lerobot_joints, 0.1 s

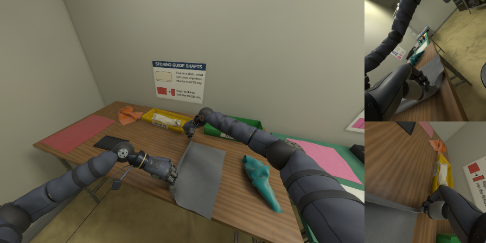R joints 78 18 -80 62 74 -55 -12, 697 -49 894, 11 -15 -98, 61 79 -5, 0, tips 8 47 123, 20 46 124, 2 54 127, -12 47 122, -28 49 109. L joints 46 46 -55 113 102 -59 -59, 419 52 895, 9 -34 -94, 24 92 -31, 0, tips 14 -47 121, 21 -59 126, 3 -53 125, -13 -49 122, -28 -52 110. Torso joints 656. Base. Head 0 34. Camera 139 0 1386, 83 0 -56, 0 -100 0
{"right_j1.pos": 78.4, "right_j2.pos": 18.2, "right_j3.pos": -79.7, "right_j4.pos": 62.1, "right_j5.pos": 74.1, "right_j6.pos": -55.5, "right_j7.pos": -12.0, "right_grip.pos": 0, "right_thumb_x.pos": 8.3, "right_thumb_y.pos": 47.0, "right_thumb_z.pos": 122.8, "right_index_x.pos": 19.8, "right_index_y.pos": 46.0, "right_index_z.pos": 124.1, "right_middle_x.pos": 1.5, "right_middle_y.pos": 53.6, "right_middle_z.pos": 127.2, "right_ring_x.pos": -12.3, "right_ring_y.pos": 47.2, "right_ring_z.pos": 121.8, "right_little_x.pos": -27.8, "right_little_y.pos": 49.0, "right_little_z.pos": 109.1, "left_j1.pos": 45.9, "left_j2.pos": 45.9, "left_j3.pos": -54.7, "left_j4.pos": 112.9, "left_j5.pos": 101.8, "left_j6.pos": -59.4, "left_j7.pos": -58.9, "left_grip.pos": 0, "left_thumb_x.pos": 14.4, "left_thumb_y.pos": -47.5, "left_thumb_z.pos": 120.9, "left_index_x.pos": 21.0, "left_index_y.pos": -58.6, "left_index_z.pos": 125.9, "left_middle_x.pos": 2.9, "left_middle_y.pos": -53.2, "left_middle_z.pos": 125.0, "left_ring_x.pos": -12.6, "left_ring_y.pos": -49.1, "left_ring_z.pos": 121.8, "left_little_x.pos": -27.5, "left_little_y.pos": -51.7, "left_little_z.pos": 109.6, "t1.pos": 655.6, "forward.pos": 0.0, "left.pos": 0.0, "turn_left.pos": 0.0, "pan.pos": -0.1, "tilt.pos": 34.0}

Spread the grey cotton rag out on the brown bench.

{"right_j1.pos": 78.2, "right_j2.pos": 15.8, "right_j3.pos": -80.1, "right_j4.pos": 59.2, "right_j5.pos": 73.4, "right_j6.pos": -55.2, "right_j7.pos": -12.0, "right_grip.pos": 0, "right_thumb_x.pos": 18.8, "right_thumb_y.pos": 75.8, "right_thumb_z.pos": 107.9, "right_index_x.pos": 19.4, "right_index_y.pos": 31.7, "right_index_z.pos": 116.9, "right_middle_x.pos": 5.3, "right_middle_y.pos": 40.2, "right_middle_z.pos": 120.0, "right_ring_x.pos": -12.3, "right_ring_y.pos": 47.3, "right_ring_z.pos": 121.7, "right_little_x.pos": -27.6, "right_little_y.pos": 49.5, "right_little_z.pos": 109.0, "left_j1.pos": 45.0, "left_j2.pos": 46.8, "left_j3.pos": -54.5, "left_j4.pos": 111.9, "left_j5.pos": 102.2, "left_j6.pos": -59.7, "left_j7.pos": -61.2, "left_grip.pos": 0, "left_thumb_x.pos": 18.5, "left_thumb_y.pos": -68.7, "left_thumb_z.pos": 109.2, "left_index_x.pos": 19.5, "left_index_y.pos": -40.1, "left_index_z.pos": 118.5, "left_middle_x.pos": 4.7, "left_middle_y.pos": -45.5, "left_middle_z.pos": 121.2, "left_ring_x.pos": -12.6, "left_ring_y.pos": -49.0, "left_ring_z.pos": 121.8, "left_little_x.pos": -27.5, "left_little_y.pos": -51.6, "left_little_z.pos": 109.6, "t1.pos": 655.6, "forward.pos": 0.0, "left.pos": 0.0, "turn_left.pos": 0.0, "pan.pos": -0.1, "tilt.pos": 34.1}
